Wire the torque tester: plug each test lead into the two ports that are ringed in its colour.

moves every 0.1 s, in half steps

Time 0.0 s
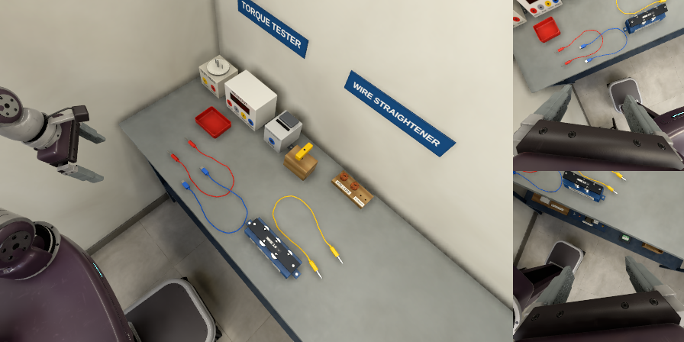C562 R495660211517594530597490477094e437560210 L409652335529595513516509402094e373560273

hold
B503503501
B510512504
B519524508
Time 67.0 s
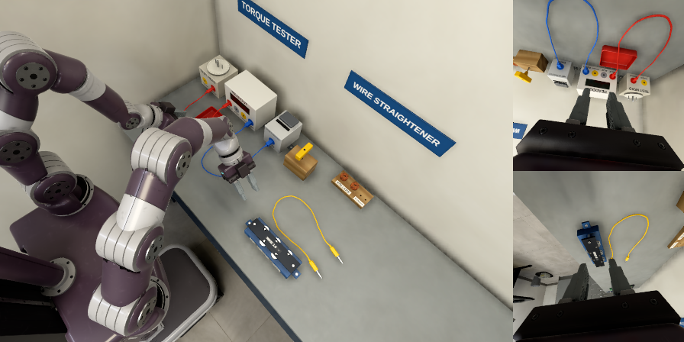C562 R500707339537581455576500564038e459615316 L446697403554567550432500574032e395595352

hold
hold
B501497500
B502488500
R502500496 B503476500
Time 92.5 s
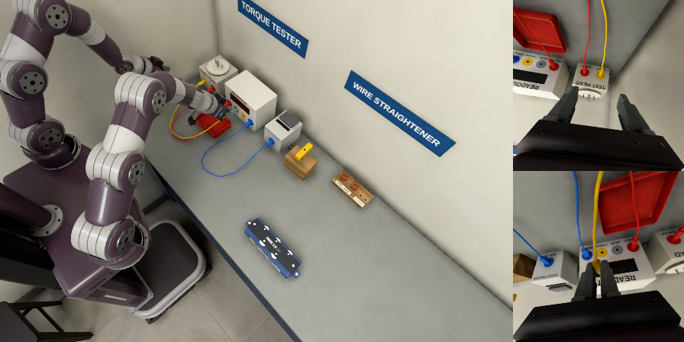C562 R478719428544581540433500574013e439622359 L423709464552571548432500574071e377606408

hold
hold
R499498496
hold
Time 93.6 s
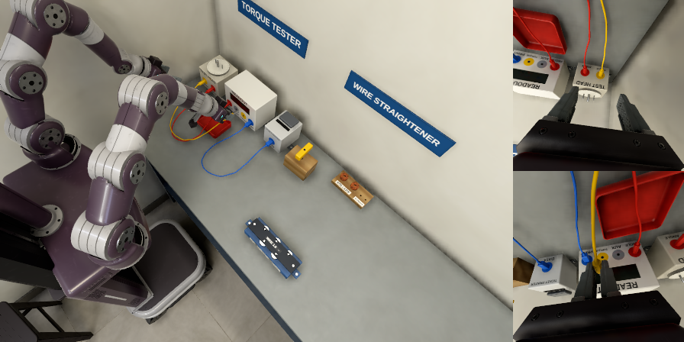C562 R479725429543581540432500574013e439627361 L423708464552571548432500574071e377606408

R503560508
R503548508
R503538505
R506524505
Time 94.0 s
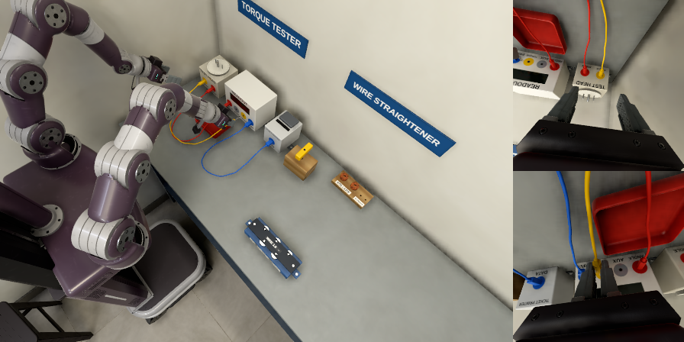C562 R479736431543581540432500573013e440636365 L423708464552571548432500574071e377605408

R509516506
R510506507
R509500506
R509496506
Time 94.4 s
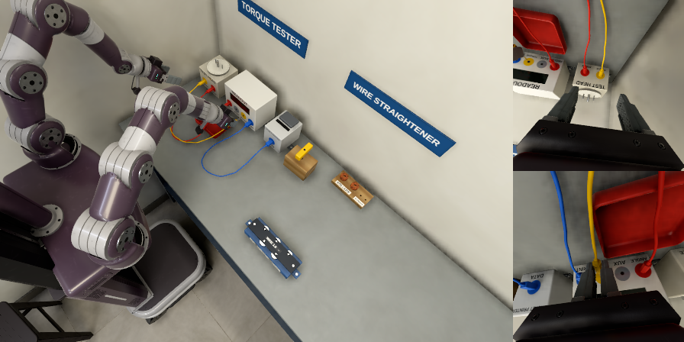C562 R481738433543581540432500573013e442640366 L423708464552571548432500574071e377605408

R510496507
R510498507
R510498507
R506498505
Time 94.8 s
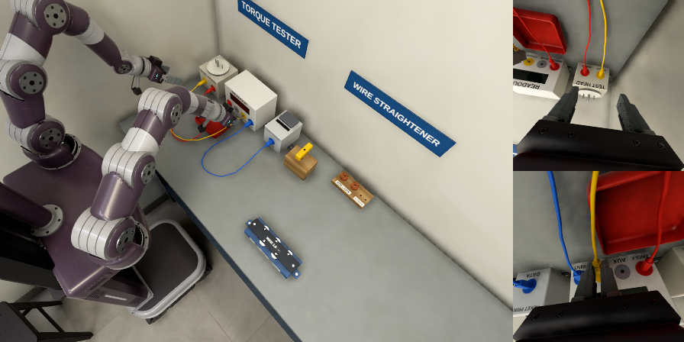C562 R483738436543581540432500573013e443642367 L423708464552571548432500574071e377605408

R504498499502500499500
hold
hold
R507498503
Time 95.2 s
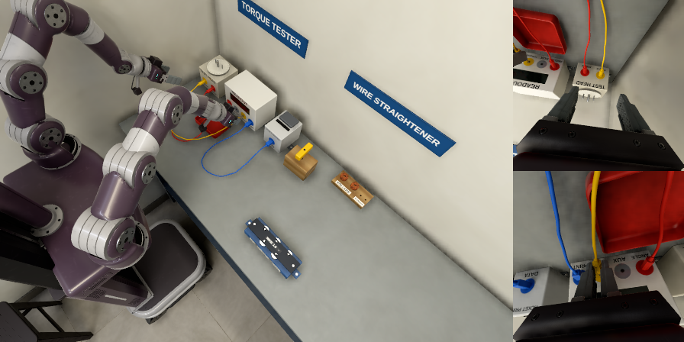C562 R484738436543581540432500573013e443642367 L423708464552571548432500574071e377605408

R514498510
R516494513502500499500
R520492515503500498500
R524492520505500497500
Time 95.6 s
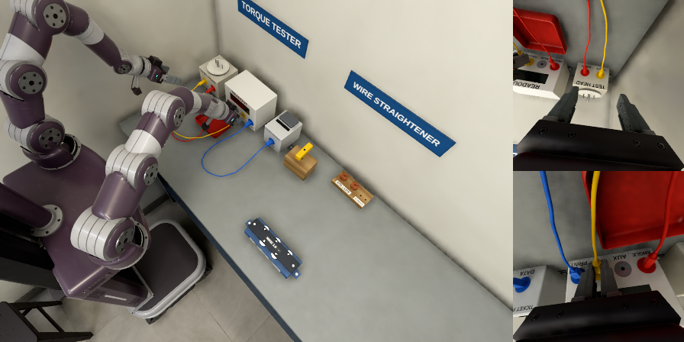C562 R486738438543581540431500573013e444644367 L423708464552571548432500574071e377606408

R529490524
R525490522
R516490513
hold
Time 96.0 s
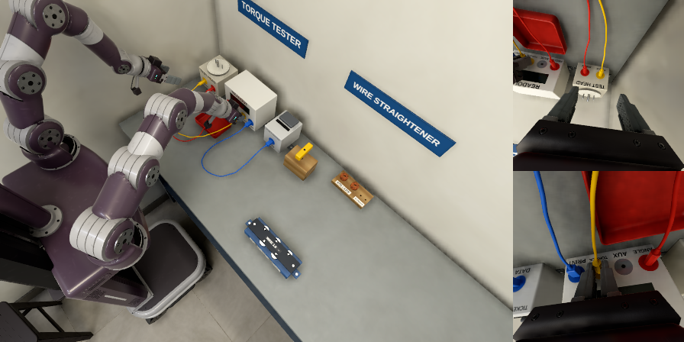C562 R488738440543581540431500573013e446647367 L423708464552571548432500574071e377606408

hold
R516490513
R519490516
hold
